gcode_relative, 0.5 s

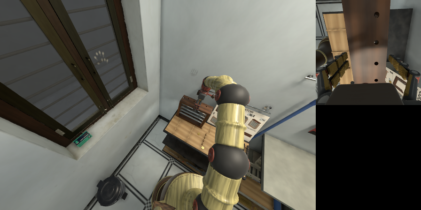R 766 -22 279, 0 0 -100, 94 -34 0, 118. Base. Camera 58 209 1058, 62 14 -77, 22 -97 0

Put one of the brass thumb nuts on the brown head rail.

G91 G1 X-53.2 Y-19.8 Z53.4 A-0.1 B0.0 C2.8 S77.7
